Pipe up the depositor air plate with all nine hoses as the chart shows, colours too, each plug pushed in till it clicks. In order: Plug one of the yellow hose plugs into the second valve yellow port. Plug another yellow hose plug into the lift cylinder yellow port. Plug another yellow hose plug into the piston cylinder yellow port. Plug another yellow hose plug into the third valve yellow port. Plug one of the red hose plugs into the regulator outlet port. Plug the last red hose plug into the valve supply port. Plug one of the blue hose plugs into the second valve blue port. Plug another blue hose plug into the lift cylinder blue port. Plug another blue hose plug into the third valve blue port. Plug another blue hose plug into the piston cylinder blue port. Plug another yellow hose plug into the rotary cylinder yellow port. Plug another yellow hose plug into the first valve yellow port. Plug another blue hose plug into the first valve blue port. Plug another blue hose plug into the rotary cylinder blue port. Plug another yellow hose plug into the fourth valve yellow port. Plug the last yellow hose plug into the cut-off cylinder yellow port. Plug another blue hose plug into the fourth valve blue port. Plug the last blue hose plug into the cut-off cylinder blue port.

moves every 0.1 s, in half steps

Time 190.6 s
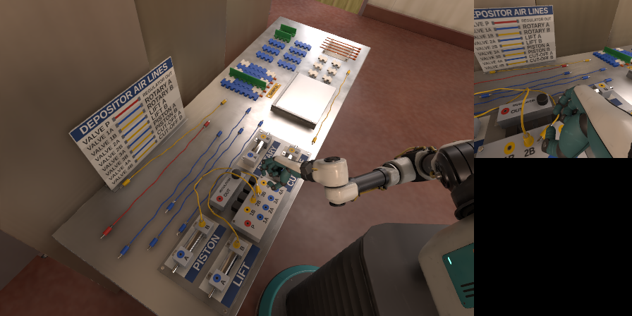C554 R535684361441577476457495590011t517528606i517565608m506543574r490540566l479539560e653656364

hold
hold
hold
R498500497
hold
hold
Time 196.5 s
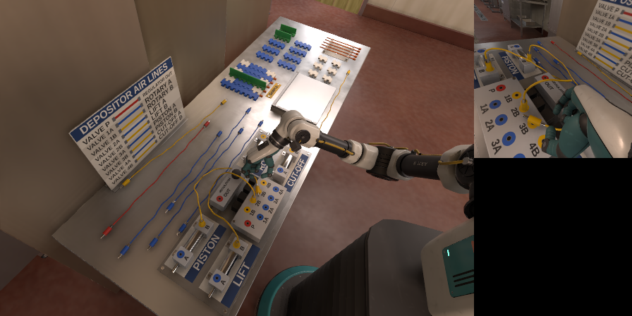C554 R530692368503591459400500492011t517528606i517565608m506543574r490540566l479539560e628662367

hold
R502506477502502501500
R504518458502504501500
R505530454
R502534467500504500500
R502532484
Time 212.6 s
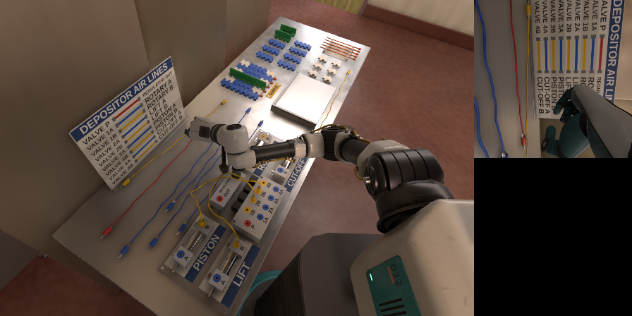C554 R481681411500569572401492508012t517528606i517566608m506544574r490540566l478539559e586649375

R502534637493560491500
R500536634493556491500
R503542624494548492500
R502552604494538495500
R502564564498526497500
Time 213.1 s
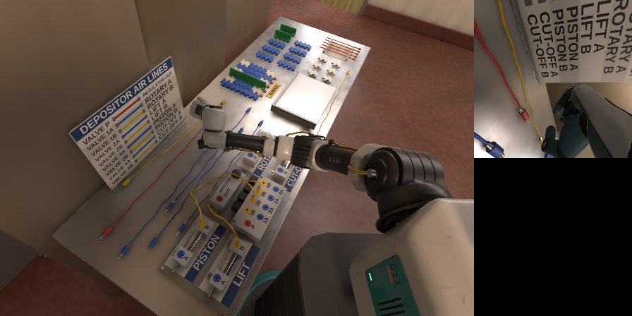C554 R483692441532572562412499547012t517528606i517566608m506544574r490540566l478539559e564654369

R498566527499514498500
R497550500
hold
hold
hold
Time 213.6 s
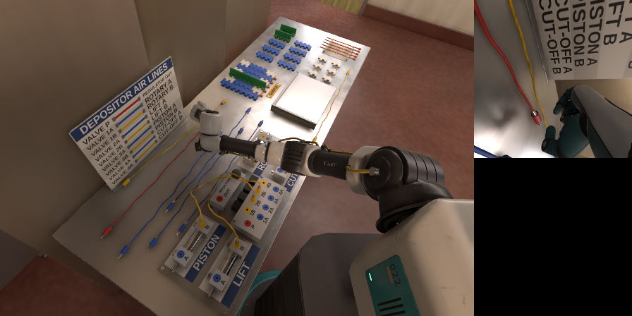C554 R482700443535572560414500550012t517528606i517566608m506544574r490540566l478539559e557655364

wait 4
R502496496
hold
hold
hold
R500516497
R499536498500498500500
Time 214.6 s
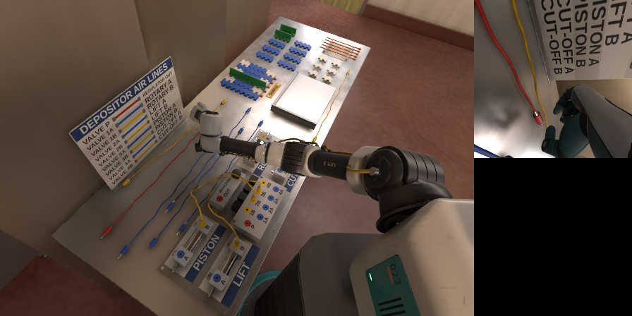C554 R482702442535572560413500550012t517528606i517566608m506544574r490540566l478539559e557656364

R499546498
R499532498
R500518497
hold
hold
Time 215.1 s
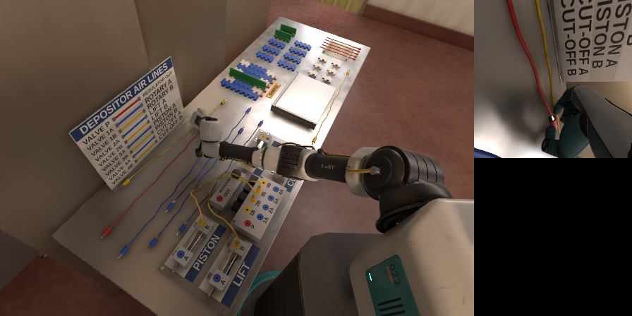C554 R482708442534572560413500549011t517528606i517566607m506544574r490540566l478539559e554657361

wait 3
R503494498
hold
hold
R502496499
hold
hold
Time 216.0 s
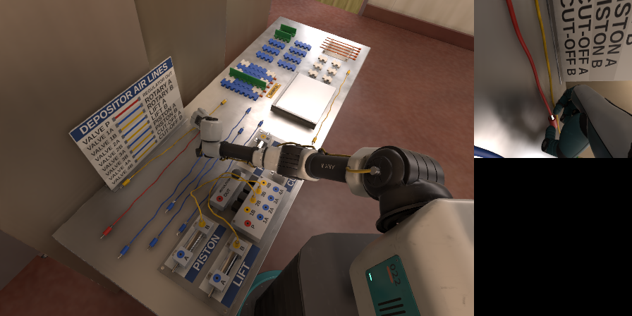C554 R482708443534572560413500549011t517528606i517566608m506544574r490540566l478539559e554657361

Rt500505500i501495500
hold
Ri500495500
Rt500502500i500495500
Ri500495500
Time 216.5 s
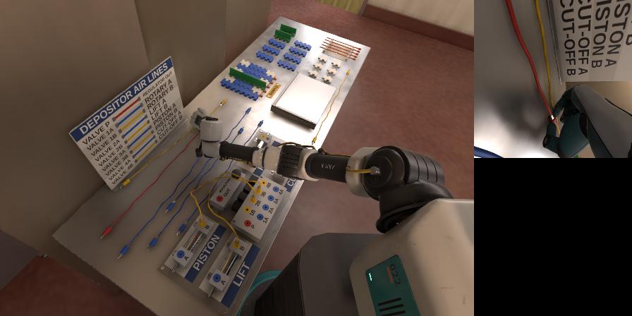C554 R482708443534572560413500549003t517533607i518559608m506544574r490540566l478539559e554657361

Ri500499500
Rt501502498i501496498m500500499r500500499
Rt501506497i502492496m500500497r500500497l501501498
Rt501509496i502490495
Rm500500497r500500497l501501497
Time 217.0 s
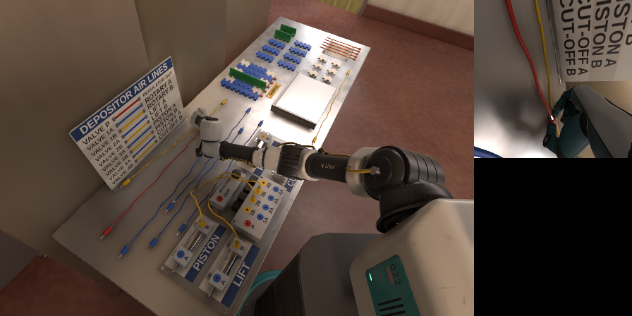C554 R482708443534572560413500549003t518533606i519558608m506544572r490540564l479540558e554657361

R503492498i501490495m500500497r500500497
R503484498t501510495m500500497r500500497l500500498
R502464499499500498500m500500497r500500497l500500498
R500440500497500500500
R481424505491502502500m500500497r500500497l500501498
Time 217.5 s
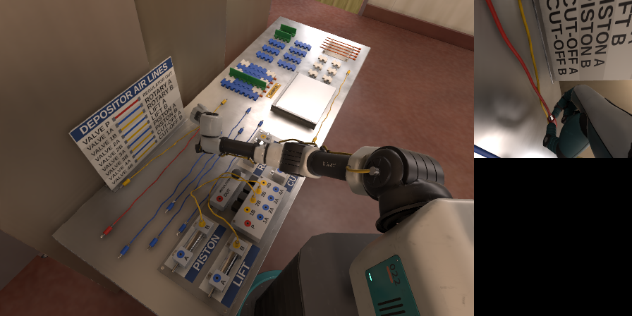C554 R482701443534573560413501549002t518533607i518558608m506544567r490540560l479540554e556656363

R450422514481502502500
R430426501473504501500m500500497r500501498l500501498
R442438454463502501500
R470450402456500501500
R498456373448494502500m500501499r499501499l500501499
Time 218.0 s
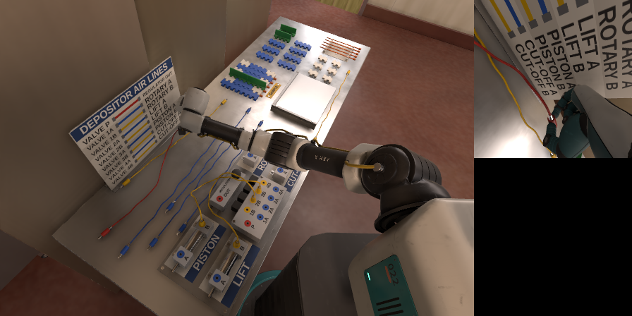C554 R470688433534586537414513549002t518533607i518558608m507544563r491541557l478541552e545648365

R514458368443490501500
R518462370438484502500
R517464371434478503500r500502499
R515466372433472501500
R516468374431468503500
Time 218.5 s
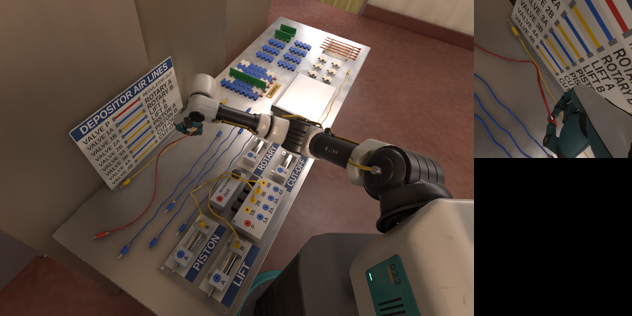C554 R473680401530595497407530522003t518533607i518557608m506545563r490543556l478542551e556644375

R519468374430464504500
R527470375429460507500
R540472375431456508500
R555476379432456510500
R572480384436456512500
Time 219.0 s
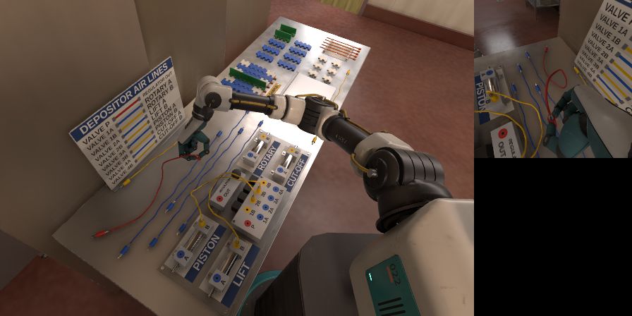C554 R482674371533585458407523473003t518533607i518557608m506545563r490543556l478542551e567632385

R581490389439458512500
R586506396446462512500
R576528411452470509500
R552556442465478507500
R527574469475486504500
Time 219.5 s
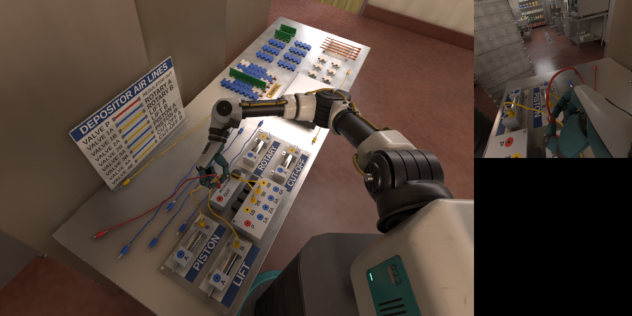C554 R499680351540568439417500445003t518533607i518558608m506545563r490543556l478542551e575627388

R510572487487492503500
R505552494
R500526497
hold
hold
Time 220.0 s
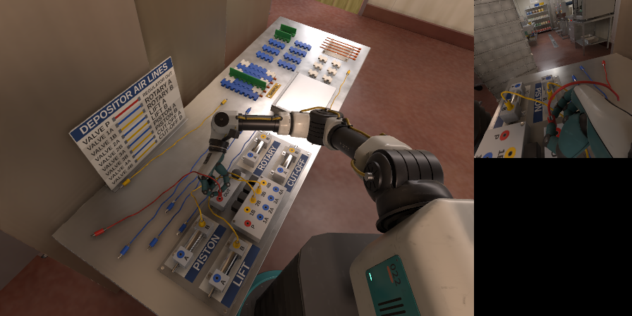C554 R499689350541566437418497443003t518533607i518558608m506545563r490543556l478542551e574639382

hold
hold
hold
hold
R499498498
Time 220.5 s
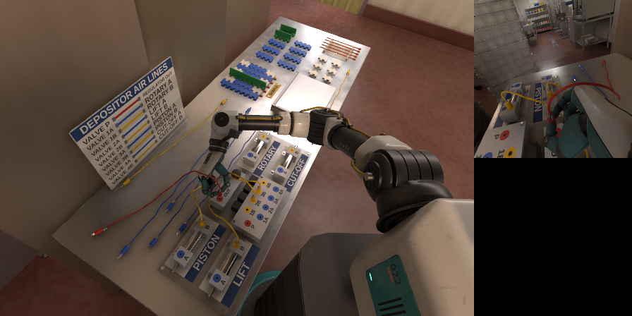C554 R499689350541566437418497443003t518533607i518558608m506545563r490543556l478542551e574639382

hold
hold
R502498499
hold
R502500499503500500500
R502506496505500504500
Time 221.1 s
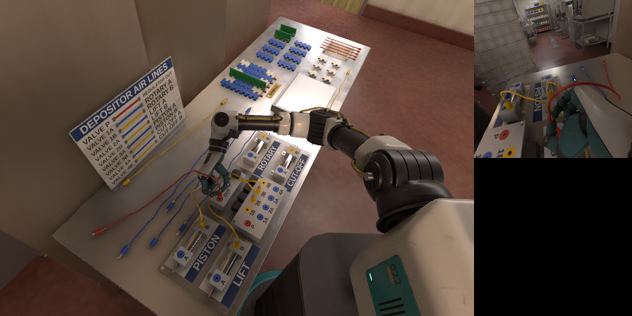C554 R499689350541566438418497443003t518533607i518558608m506545563r490543556l478542551e574640382

R502510496508500507500
R502512496
R500508497
R500508497
R499506498
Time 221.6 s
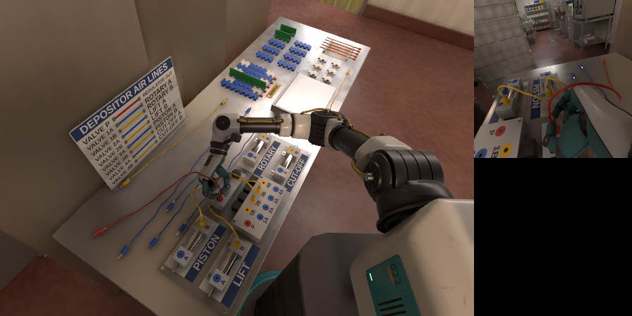C554 R499692350539569440418497443003t518533607i518558608m506545563r490543556l478542551e575640381

hold
hold
hold
hold
R502502499t500512494i502488493
R502506499t501514492i503486492
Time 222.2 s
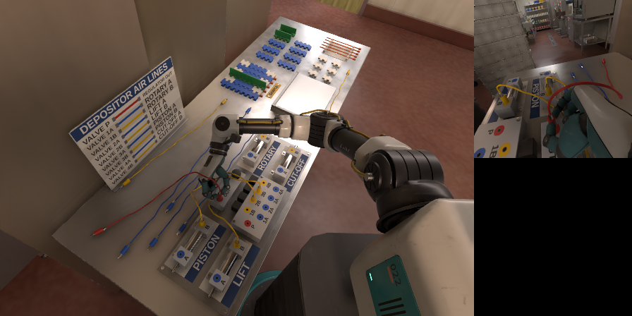C554 R499693350539569440418497443003t518533607i518558608m506545563r490543556l478542551e575641381

R500510497
R500512497t500515492
R502512499
hold
R503502498
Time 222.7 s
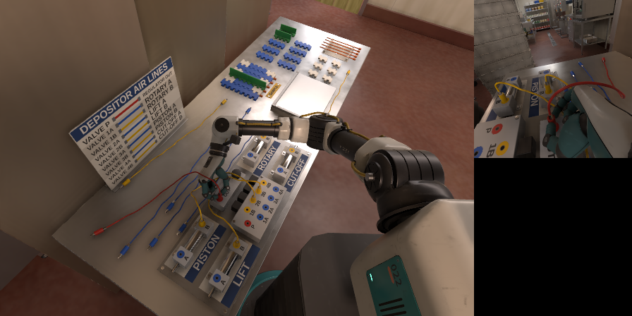C554 R499695350539569440418497443003t519533607i518557608m506545563r490543556l478542551e574643380

R502500496
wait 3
Rt500508496i501493496
R502500499t501500500i500499500
Rt500498500i500502500
R502500499499500498500t500495501i500504500
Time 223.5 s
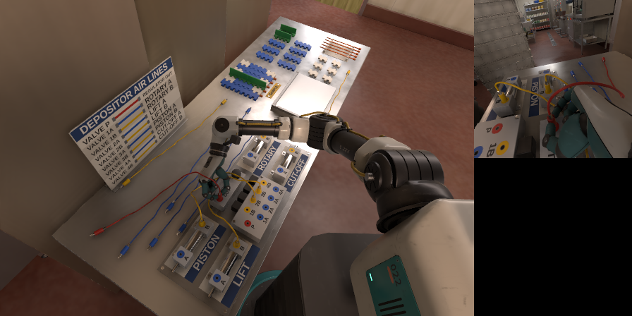C554 R499695350539570440418497443005t519532607i518559608m506545563r490543556l478542551e574642380

R502498496490500490500t499495500i499505500
R502496496480500480500t500498500
R501496494472500474500i500503500m500499505r500498504l501498503
R501496494470498475500t500501499m500498507r500499504l501497504
R499498496479498483500t499501499m500499507r500498506l500499503
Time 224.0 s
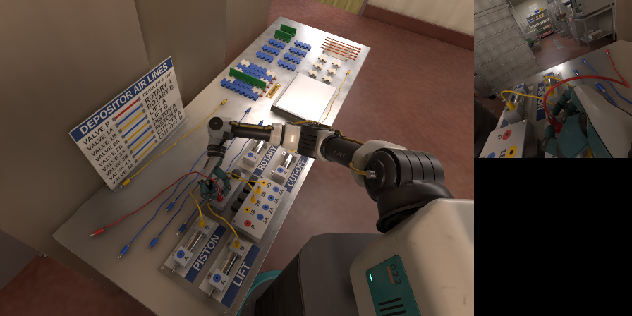C554 R500694349549551429418500443010t518529606i518564608m506543569r490541560l479540554e568648375

R500496497t499501500m500500506r500500504l500499502
Rr500500503l500500502
R503496498502500499500m500501503r500500502
Rr500500502l500500502
Rr500500502
Rl500500502
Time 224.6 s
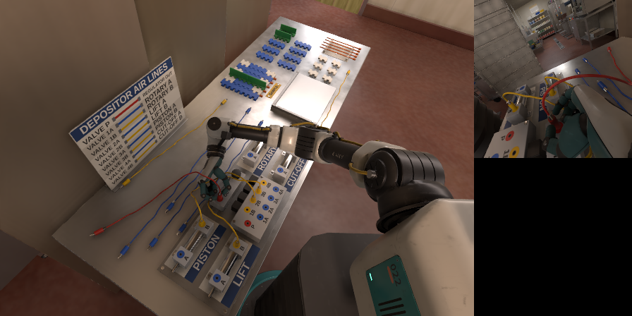C554 R500694349550548429418501443009t518530607i518564608m506544574r490541565l478540558e567649374

Rt500505500i500494500r500499501l501499502
Rr500499501
R500496497500500503500i501494500
Rt500497499i500499499
Rt500501498i501496497m500500499r500500499
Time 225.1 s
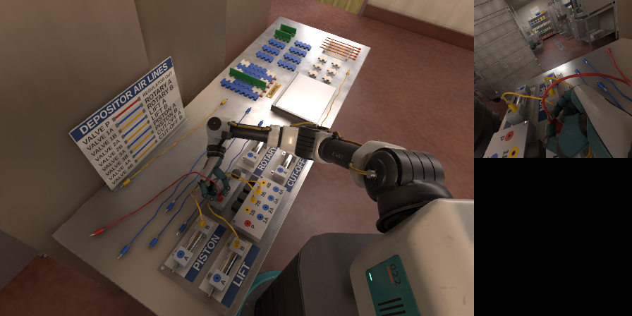C554 R500694349550549428418499443005t518532607i518559608m507544574r490540566l479539559e567649374

R500498497t501505497i501493496m500500497r500500497l500500498
Rt501509496i501492496l501500497
R500498497m500500497r500500497
Rt501509496i502491496m500500497r500500497l501501497
Rm500500497r500500497
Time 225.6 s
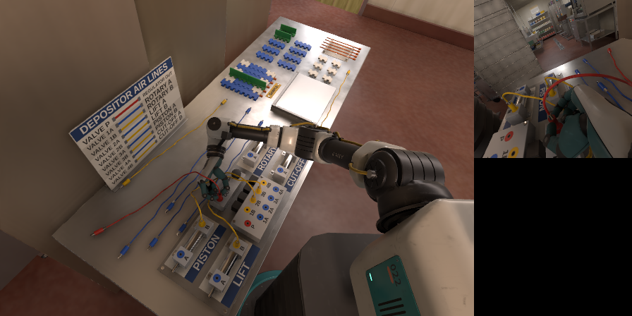C554 R500694349550549428418499443002t518534606i519558608m507544569r490540562l479539555e567649374

Rm500500497r500500497l500500498
Rm500500497r500500497l500500498
Rt500511495i501489494m500500497
R502500499t502519489i503482488m500500497r500501498l500501499
R504504499500500503500t503523485i505478484m500501498l500501499
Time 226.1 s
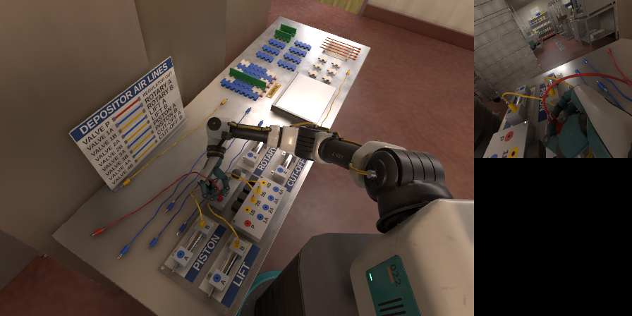C554 R500694349550549428418499443002t518534606i518558608m507544564r491540558l479540553e567649374

R508508501499500506500m500501498l500501499
R512512503498502507500t502524484i505477483r499501499l500501499
R511514501496502505500l500501499
R509512498498500504500t502523486
R500512497498500501500i505476483r500501499
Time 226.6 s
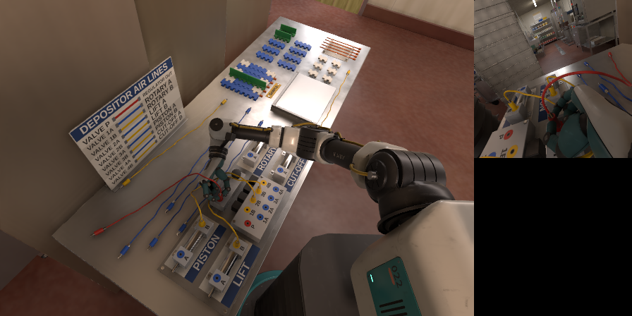C554 R501695349547550427418493443001t519536605i519558608m507545563r490541557l478541551e568649374

R497512500
R498512504500500500500
R503512510
R507512509
R511512504
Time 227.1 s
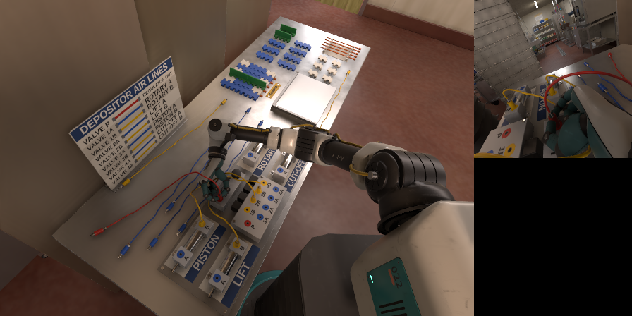C554 R500696349547550427419492443000t520536605i519558609m507545563r490542556l478541551e566650373

R508510501
R504512499
R503514500
R504514502
R501508502505502494500
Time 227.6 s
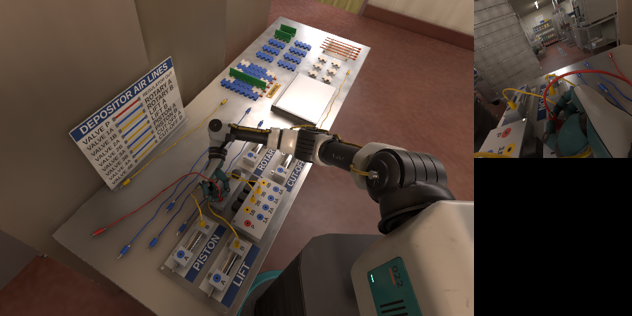C554 R500696349547550427419492442000t521536605i519558608m507545563r490542556l478541551e566650372

R500502500507502489500
hold
R500502500
hold
hold
R500498500
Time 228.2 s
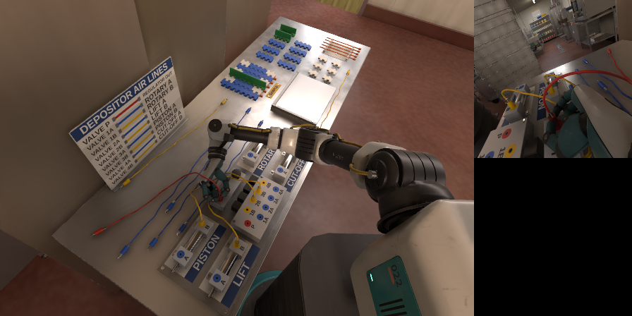C554 R500696349548550428418496443001t520536605i518558609m507545563r490542556l478541551e567650373

R499494498
R500492497
R499494498502500499500
Rt502523484i506475481r500501499
hold
hold
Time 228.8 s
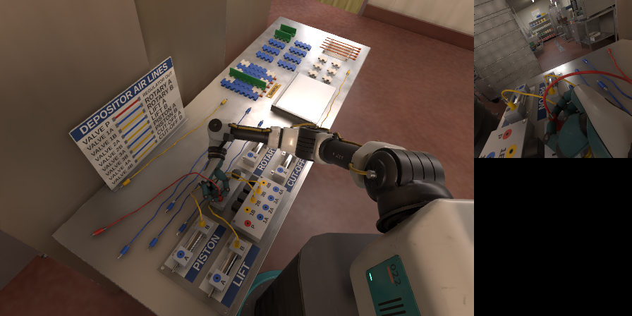C554 R500696349549550428418497443001t519536606i518558609m507545563r490543556l478541551e567649373

Rt502521486i505478483r500500501
R499498498t500510495i502488491m500499505r500499504l500499501
R500500497t499498500i500502497m500498508r500498508l501498506
Rt498493501i499508499m500500506r500499506l500498505
Rt498492501i499508500m500500503r500500502l500499503
R498496501t499493501i499506501m500500502r500500502l500500502
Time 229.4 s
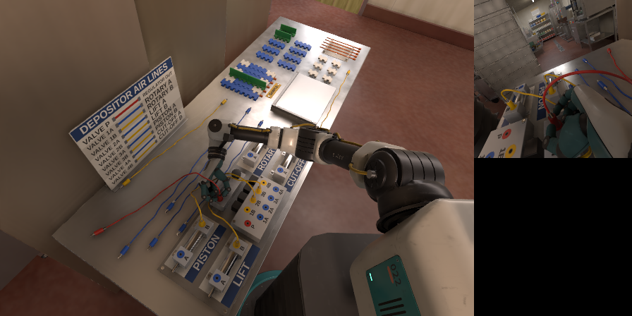C554 R500696349548550428418497443007t518531606i518563607m507544570r490541563l478539556e567650373

R493486511t500498500i500501500m499500504
R484474522
R479448532t500501500m500500502r500500502l500500502
R477422533500504500500r500499501
R478396530506518498500t500501500r500499501l501500501
